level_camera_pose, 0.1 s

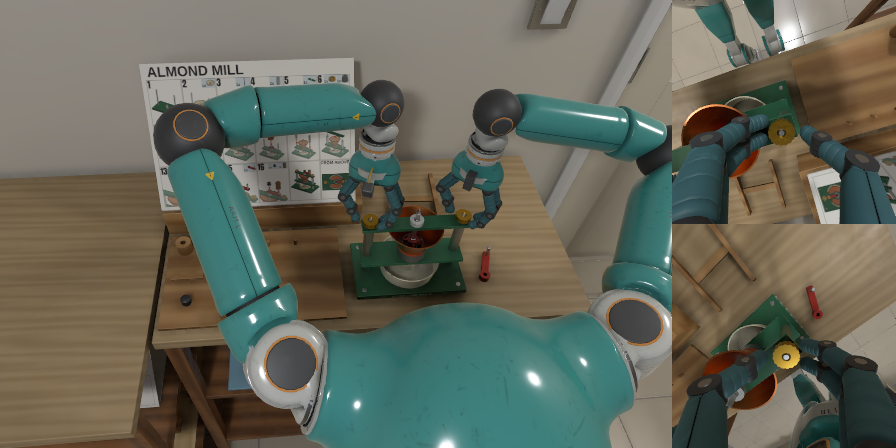R 259 712 623, 0 100 0, 84 0 -54, 35, tips 0 -26 145, 12 26 147, -12 25 147. L 79 711 607, -1 99 -16, -96 3 27, 34, tips 0 26 146, 12 -25 146, -12 -26 147. Base. Camera 890, 2 77 64, 100 -2 0
R565678406500600500584500446035t500500500i500500500m500500500 L520678402499599484404503527034t500500500i500500500m500500500 B500500500

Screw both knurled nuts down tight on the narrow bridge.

R565678406500600500586500450035 L520678402500599484403503522035i500499500m500499500
